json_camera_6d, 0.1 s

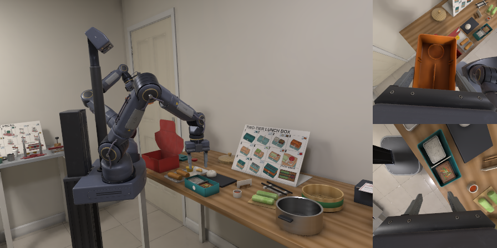R 56 199 1243, 6 99 15, 98 -8 17, 64. L -333 -182 1823, 50 86 8, -13 16 -98, 96. Base. Camera 559, -5 -99 -16
{"right": {"position": [0.056, 0.199, 1.243], "rotation": [-0.176, -0.143, 0.974, 0.983, -0.081, 0.166], "gripper": 0.064}, "left": {"position": [-0.333, -0.182, 1.823], "rotation": [0.859, -0.476, -0.190, -0.127, 0.162, -0.979], "gripper": 0.096}, "base": [0.000, 0.000, 0.000]}

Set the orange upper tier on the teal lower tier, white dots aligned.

{"right": {"position": [0.056, 0.199, 1.243], "rotation": [-0.176, -0.145, 0.974, 0.983, -0.080, 0.166], "gripper": 0.064}, "left": {"position": [-0.333, -0.183, 1.822], "rotation": [0.859, -0.474, -0.190, -0.127, 0.163, -0.978], "gripper": 0.093}, "base": [-0.001, 0.003, 0.019]}
